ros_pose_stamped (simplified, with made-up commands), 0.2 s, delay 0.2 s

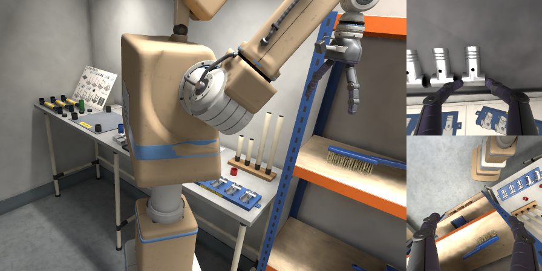R 364 -187 532, 0 0 -100, 0 100 0, 126, tips 0 -74 146, 0 74 147. L 155 618 35, 0 0 -100, -55 84 0, 40, tips 0 29 146, 0 -28 147. Base. Camera -172 -676 670, 35 85 -39, 94 -34 10
right_pose: {position: {x: 0.3639, y: -0.1875, z: 0.5324}, orientation: {x: 0.000, y: -1.000, z: 0.000, w: 0.001}}
right_gripper: {position: 0.1261}
right_thumb: {thumb_x: 0.0000, thumb_y: -0.0744, thumb_z: 0.1461}
right_index: {index_x: 0.0000, index_y: 0.0736, index_z: 0.1467}
left_pose: {position: {x: 0.1552, y: 0.6176, z: 0.0352}, orientation: {x: 0.284, y: -0.959, z: -0.001, w: 0.002}}
left_gripper: {position: 0.0404}
left_thumb: {thumb_x: 0.0000, thumb_y: 0.0287, thumb_z: 0.1459}
left_index: {index_x: 0.0000, index_y: -0.0283, index_z: 0.1466}
base: {forward: 0.0000, left: 0.0000, turn_left: 0.000}

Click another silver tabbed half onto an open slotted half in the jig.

right_pose: {position: {x: 0.3640, y: -0.1873, z: 0.5323}, orientation: {x: 0.000, y: -1.000, z: 0.000, w: 0.001}}
left_pose: {position: {x: 0.1552, y: 0.6177, z: 0.0350}, orientation: {x: 0.284, y: -0.959, z: -0.001, w: 0.002}}
left_gripper: {position: 0.0250}
left_thumb: {thumb_x: 0.0000, thumb_y: 0.0223, thumb_z: 0.1451}
left_index: {index_x: 0.0000, index_y: -0.0188, index_z: 0.1447}
